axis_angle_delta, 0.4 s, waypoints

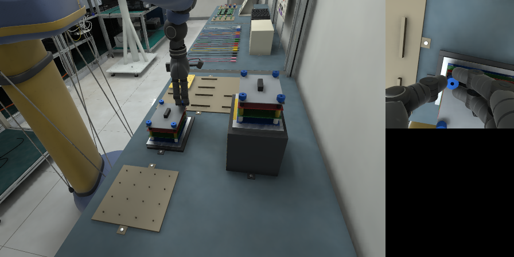R 574 -295 105, 0 1 -100, -16 -99 -1, 6, tips 0 -15 176, 15 13 178, -15 15 178. Base. Camera 570 -1029 538, 3 78 -62, 99 -10 -7

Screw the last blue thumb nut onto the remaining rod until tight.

position: 0.2 -0.2 0.0; rotation: 0.00 0.00 -1.00 43.8; gripper: 0.0; thumb: 0.0 0.7 -0.3; index: 0.0 -0.5 -0.2; middle: 0.0 -0.5 -0.2
base: 0.0 0.0 0.0
